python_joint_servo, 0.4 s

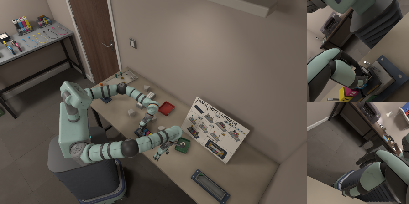R joints 120 50 -127 61 -98 140 -53, 522 -310 180, 0 1 -100, -96 -30 0, 63, tips 13 2 105, 18 77 106, 3 77 105. L joints 93 28 -78 65 -85 107 49, 472 -4 82, -3 -1 -100, 87 50 -3, 11, tips 13 -24 104, 13 -56 105, 6 -37 53. Torso joints 224. Base. Camera 329 -839 1314, 18 65 -74, 96 -28 -1
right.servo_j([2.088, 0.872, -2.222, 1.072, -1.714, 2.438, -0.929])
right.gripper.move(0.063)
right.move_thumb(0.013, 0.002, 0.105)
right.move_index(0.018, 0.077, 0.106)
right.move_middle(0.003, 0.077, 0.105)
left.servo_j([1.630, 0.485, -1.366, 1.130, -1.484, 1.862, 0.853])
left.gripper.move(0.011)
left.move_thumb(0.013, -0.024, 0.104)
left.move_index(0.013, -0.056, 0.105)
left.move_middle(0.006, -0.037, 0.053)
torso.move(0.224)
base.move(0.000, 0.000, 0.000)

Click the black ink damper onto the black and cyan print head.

right.servo_j([2.088, 0.872, -2.222, 1.073, -1.714, 2.437, -0.929])
right.move_thumb(0.013, 0.001, 0.105)
right.move_index(0.018, 0.077, 0.105)
left.servo_j([1.610, 0.477, -1.367, 1.108, -1.476, 1.859, 0.836])
left.gripper.move(0.000)
left.move_thumb(0.014, -0.035, 0.101)
left.move_index(0.015, -0.046, 0.102)
